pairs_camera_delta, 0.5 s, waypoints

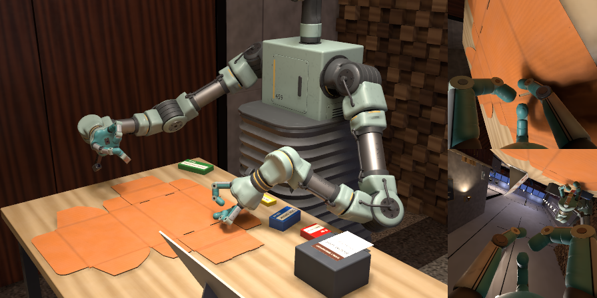R -300 4 1467, 51 28 -81, 85 -32 42, 9, tips 0 0 146, 17 9 108, -16 10 109. L -17 178 1398, -70 59 41, 66 30 69, 10, tips 0 -1 146, 16 -10 108, -17 -10 109. Base. Camera 657, -1 -94 -34

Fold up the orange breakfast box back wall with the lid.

R: position x=-65 y=+19 z=+2 rotation rx=+4.6 ry=+15.2 rz=-0.9 grip=+1 thumb thumb_x=+0 thumb_y=+1 thumb_z=+0 index index_x=+0 index_y=+0 index_z=+0 middle middle_x=+0 middle_y=-1 middle_z=+0 | L: position x=+0 y=-16 z=-5 rotation rx=+0.2 ry=+0.5 rz=-0.9 grip=+16 thumb thumb_x=+0 thumb_y=+26 thumb_z=+9 index index_x=+0 index_y=+0 index_z=+0 middle middle_x=+0 middle_y=+0 middle_z=+0
